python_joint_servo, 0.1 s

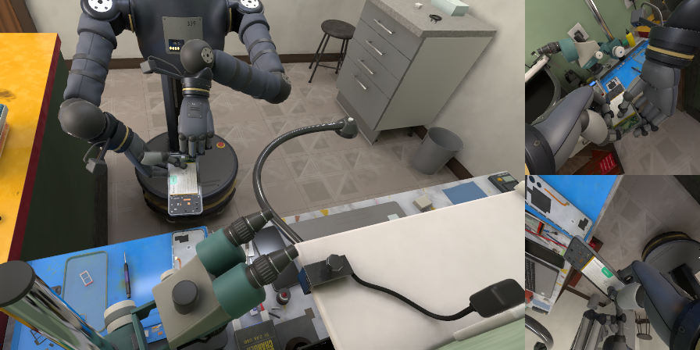R joints 55 19 -20 80 77 -103 133, 609 -79 892, 7 99 -14, -4 -14 -99, 1, tips 19 54 119, 21 69 129, 5 70 122, -9 68 116, -30 64 111. L joints 74 4 -55 88 35 -95 53, 601 -69 909, 7 -8 -99, -98 17 -8, 0, tips 15 -23 124, 19 -31 83, 6 -44 74, -10 -40 66, -21 -39 60. Torso joints 516. Camera 1109 -124 1427, -59 31 -74, 31 94 14
right.servo_j([0.959, 0.336, -0.347, 1.393, 1.349, -1.795, 2.314])
right.gripper.move(0.001)
right.move_thumb(0.019, 0.054, 0.119)
right.move_index(0.021, 0.069, 0.129)
right.move_middle(0.005, 0.070, 0.122)
right.move_ring(-0.009, 0.068, 0.116)
right.move_little(-0.030, 0.064, 0.111)
left.servo_j([1.293, 0.067, -0.960, 1.528, 0.608, -1.660, 0.919])
left.gripper.move(0.000)
left.move_thumb(0.015, -0.023, 0.124)
left.move_index(0.019, -0.031, 0.083)
left.move_middle(0.006, -0.044, 0.074)
left.move_ring(-0.010, -0.040, 0.066)
left.move_little(-0.021, -0.039, 0.060)
torso.move(0.516)

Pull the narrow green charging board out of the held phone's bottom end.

right.servo_j([0.959, 0.337, -0.346, 1.395, 1.349, -1.796, 2.314])
right.gripper.move(0.000)
right.move_thumb(0.021, 0.073, 0.106)
right.move_index(0.020, 0.044, 0.121)
right.move_middle(0.005, 0.071, 0.126)
right.move_ring(-0.009, 0.069, 0.117)
left.servo_j([1.389, 0.048, -1.099, 1.496, 0.592, -1.727, 1.042])
left.move_thumb(0.013, -0.023, 0.124)
left.move_index(0.019, -0.031, 0.084)
left.move_middle(0.006, -0.043, 0.074)
